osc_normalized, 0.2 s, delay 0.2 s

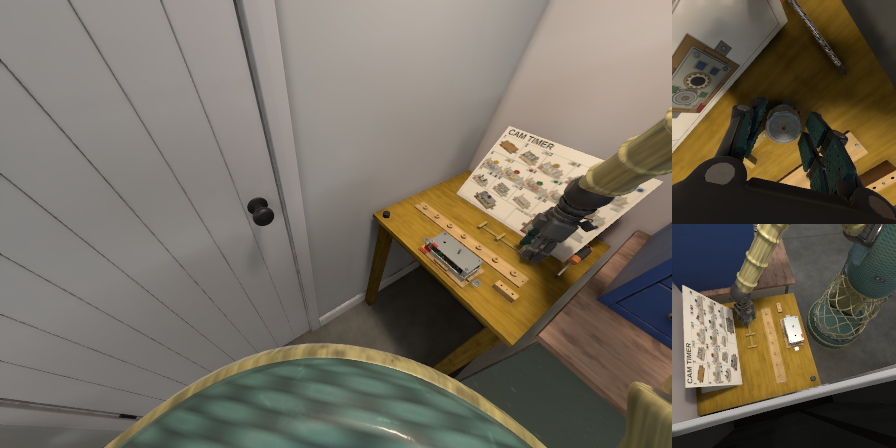R 681 -531 836, 0 0 -100, -94 33 0, 53. Camera 130 13 1414, 69 12 -72, 17 -98 0

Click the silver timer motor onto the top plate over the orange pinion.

[0.002, 0.001, 0.002, 0.005, 0.006, 0.000, 0.54]
